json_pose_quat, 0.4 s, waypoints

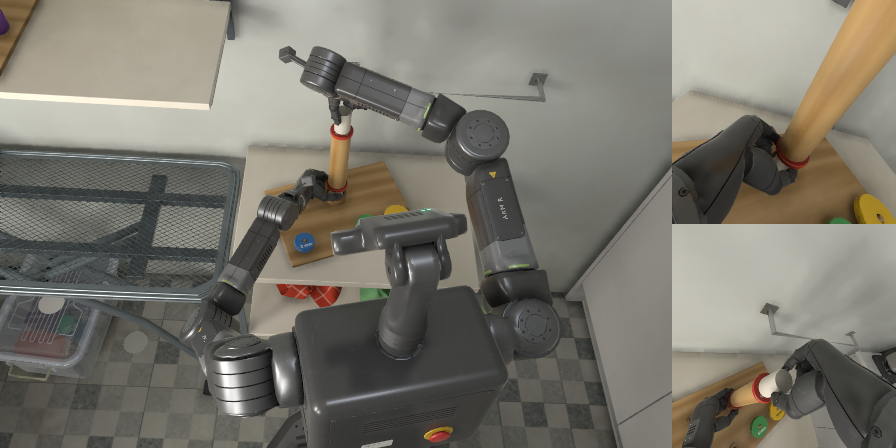R 602 -49 312, -1 -1 -100, 67 -74 0, 17, tips 15 25 124, 15 70 125, 7 45 63, -10 43 56, -22 41 51. L 601 -44 48, 6 -84 -54, -100 -8 0, 16, tips 15 -25 124, 15 -69 126, 7 -45 63, -10 -43 56, -22 -42 51. Base. Camera -281 202 1217, 55 -16 -82, -20 -98 6
{"right": {"position": [0.602, -0.049, 0.312], "rotation": [0.002, 0.933, 0.360, -0.005], "gripper": 0.017, "thumb": [0.015, 0.025, 0.124], "index": [0.015, 0.070, 0.125], "middle": [0.007, 0.045, 0.063], "ring": [-0.010, 0.043, 0.056], "little": [-0.022, 0.041, 0.051]}, "left": {"position": [0.601, -0.044, 0.048], "rotation": [0.325, 0.645, -0.597, 0.349], "gripper": 0.016, "thumb": [0.015, -0.025, 0.124], "index": [0.015, -0.069, 0.126], "middle": [0.007, -0.045, 0.063], "ring": [-0.010, -0.043, 0.056], "little": [-0.022, -0.042, 0.051]}, "base": [0.000, 0.000, 0.000]}

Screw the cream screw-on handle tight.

{"right": {"position": [0.602, -0.048, 0.312], "rotation": [0.004, 0.925, 0.381, -0.006], "gripper": 0.021, "thumb": [0.015, 0.023, 0.124], "index": [0.016, 0.072, 0.125], "ring": [-0.010, 0.041, 0.056], "little": [-0.021, 0.041, 0.051]}, "left": {"position": [0.601, -0.043, 0.048], "rotation": [0.324, 0.645, -0.597, 0.350], "gripper": 0.001, "thumb": [0.020, -0.065, 0.106], "index": [0.023, -0.027, 0.105]}}
